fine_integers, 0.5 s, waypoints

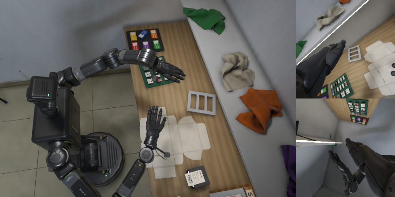R 541 -100 1338, 52 56 65, 3 74 -67, 28, tips 55 104 74, 26 141 101, 4 153 102, -18 145 97, -40 121 88. L 586 79 1344, -1 0 -100, -100 0 1, 28, tips 55 -104 74, 27 -140 101, 5 -153 102, -18 -145 98, -39 -121 88. Base. Camera 363 -472 2234, 11 46 -88, 98 -17 3
54120,-10009,133835,-7029,5107,-2303,2821,5522,10363,7409,2646,14056,10066,407,15311,10184,-1758,14512,9714,-3963,12097,8779,58576,7927,134364,22176,-22186,-39,2826,5519,-10365,7393,2659,-14043,10081,462,-15338,10194,-1756,-14474,9765,-3936,-12080,8801,0,0,0

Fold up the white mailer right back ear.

63802,-22184,113239,1422,18265,-1401,2850,5485,10405,7409,2646,14357,9665,401,15323,10171,-1764,14514,9711,-4004,12279,8529,58524,7899,134563,22184,-22199,-13,2838,5520,-10358,7400,2713,-14297,9722,483,-15332,10195,-1725,-14420,9790,-3988,-12266,8538,14,1,3
